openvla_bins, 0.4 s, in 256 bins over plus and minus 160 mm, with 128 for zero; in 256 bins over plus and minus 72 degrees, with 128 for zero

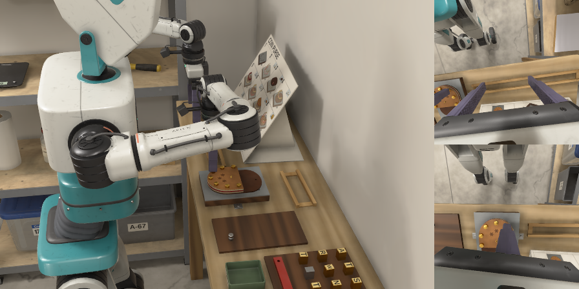R -12 65 1587, 0 85 53, -2 -53 85, 0. L -73 -113 1751, 0 85 53, -15 -52 84, 120. Base. Camera 957, 0 -85 -53

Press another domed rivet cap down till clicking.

128 136 131 128 128 128 0 128 128 128 128 128 128 240 128 128 128
